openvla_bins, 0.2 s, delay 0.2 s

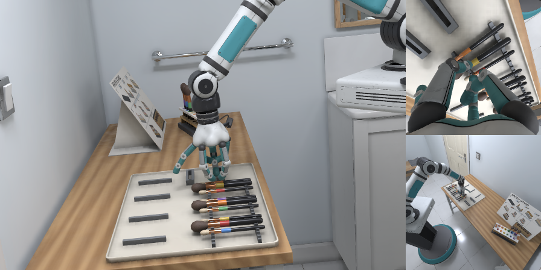R 37 106 1555, 15 95 26, 2 26 -96, 22, tips 0 -16 147, -20 7 93, 12 17 147, -12 16 147, -110 -36 130. Base. Camera 571, -10 -96 -26

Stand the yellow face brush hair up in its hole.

129 138 131 128 128 128 35 128 128 128 128 128 128 128 128 128 128 128 128 128 128 128 128 128 128
